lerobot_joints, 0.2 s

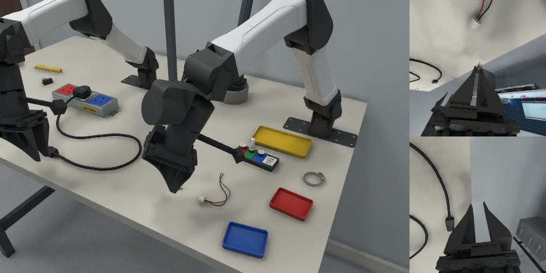R joints 3 48 48 70 80 80, 570 -206 82, 22 18 -96, 94 21 25, 24. L joints 23 32 77 45 77 -33, 501 97 67, 30 -37 -88, 85 53 7, 9. Camera 905 382 550, -71 -38 -59, -48 88 0
{"right_j1.pos": 2.5, "right_j2.pos": 48.3, "right_j3.pos": 48.2, "right_j4.pos": 70.3, "right_j5.pos": 80.4, "right_j6.pos": 80.1, "right_grip.pos": 31, "left_j1.pos": 23.0, "left_j2.pos": 32.3, "left_j3.pos": 77.0, "left_j4.pos": 45.1, "left_j5.pos": 77.1, "left_j6.pos": -33.0, "left_grip.pos": 12}

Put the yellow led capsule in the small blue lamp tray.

{"right_j1.pos": 2.5, "right_j2.pos": 48.3, "right_j3.pos": 48.2, "right_j4.pos": 70.3, "right_j5.pos": 80.4, "right_j6.pos": 80.1, "right_grip.pos": 31, "left_j1.pos": 15.9, "left_j2.pos": 29.9, "left_j3.pos": 79.6, "left_j4.pos": 46.5, "left_j5.pos": 74.6, "left_j6.pos": -40.2, "left_grip.pos": 5}
